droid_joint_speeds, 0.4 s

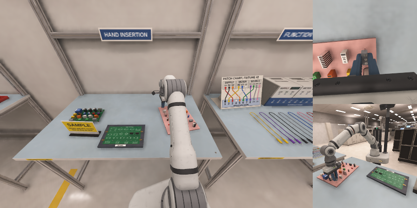R joints 14 49 69 0 61 82, 713 -161 49, 0 0 -100, 100 -9 0, 13. Torso joints 474. Base. Head -17 38. Camera 7 124 658, 75 -24 -61, -30 -95 0

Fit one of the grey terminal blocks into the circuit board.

[-0.15, -0.45, 0.55, 0.00, -0.11, 0.17, 1.00, 0.000, 0.000, 0.000, 0.000, 0.00, 0.00]
